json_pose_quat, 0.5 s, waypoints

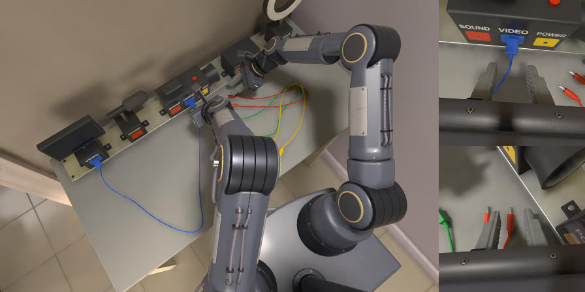R 607 -217 56, 29 57 -77, 89 -45 0, 29. L 586 -63 100, 64 0 -77, 1 -100 0, 38. Base. Camera 155 119 954, 31 -17 -94, -57 -82 -4
{"right": {"position": [0.607, -0.217, 0.056], "rotation": [0.179, -0.801, -0.492, -0.290], "gripper": 0.029}, "left": {"position": [0.586, -0.063, 0.100], "rotation": [0.001, -0.940, -0.004, -0.342], "gripper": 0.038}, "base": [0.000, 0.000, 0.000]}

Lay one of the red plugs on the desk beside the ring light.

{"right": {"position": [0.602, -0.215, 0.015], "rotation": [0.164, -0.826, -0.448, -0.302]}}
